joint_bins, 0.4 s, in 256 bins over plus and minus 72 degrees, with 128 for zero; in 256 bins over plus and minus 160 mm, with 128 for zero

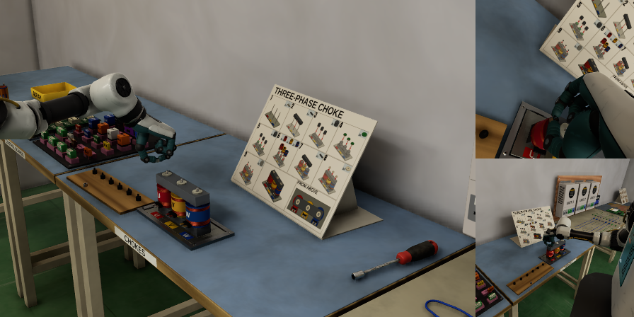R joints -7 50 96 27 -58 40, 422 -531 120, -1 0 -100, 89 -46 0, 0, tips 17 35 106, 19 55 108, 6 45 64, -10 42 57, -22 41 52. Torso joints 447. Base. Camera -654 -1461 663, 78 51 -35, 54 -84 -1

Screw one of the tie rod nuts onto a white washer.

124 139 119 149 143 112 0 128 128 128 128 128 128 128 128 128 128 128 128 128 128 128 128 128 128 128
